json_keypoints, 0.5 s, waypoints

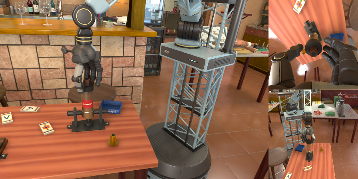R 757 53 217, 1 0 -100, -80 -60 -1, 67, tips 0 -46 176, 30 43 178, 0 44 178, -30 44 178. Camera 1057 771 570, -55 -71 -43, -80 59 6
{"arm": {"points": [756.4, 53.2, 336.8, 791.9, 79.6, 217.1, 722.3, 27.1, 216.6], "thumb": [0.0, -46.2, 175.7], "index": [30.3, 43.5, 178.0], "middle": [0.0, 44.4, 177.8], "ring": [-30.3, 44.3, 178.4]}}

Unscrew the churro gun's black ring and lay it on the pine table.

{"arm": {"points": [756.3, 53.4, 337.2, 774.4, 77.9, 217.3, 739.3, 29.4, 217.1], "thumb": [0.0, -37.1, 175.0], "index": [30.3, 35.8, 177.6], "middle": [0.0, 37.2, 177.2], "ring": [-30.3, 36.2, 177.5]}}
